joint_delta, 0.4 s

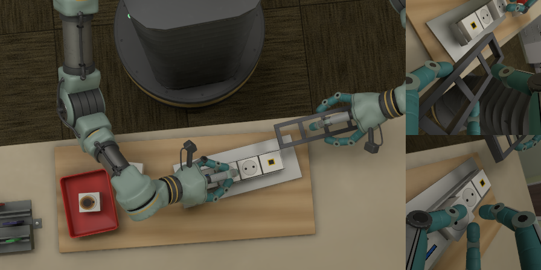R joints 49 16 -28 83 119 -108 43, 547 0 108, -6 82 -58, 85 35 41, 19, tips 0 -18 146, 15 8 145, -15 8 145. L joints 39 49 -20 100 -113 109 -87, 478 230 130, 6 -75 -65, 3 -65 76, 58, tips 0 34 147, 33 -19 147, -34 -20 147. Torso joints 317. Base. Camera 556 -69 1354, -9 2 -100, 19 98 1

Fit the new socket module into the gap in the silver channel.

R484497504489488506475505t500498501i503502501m498501501 L501500499499500500500485t500500500i455505480m545505480 B500500500
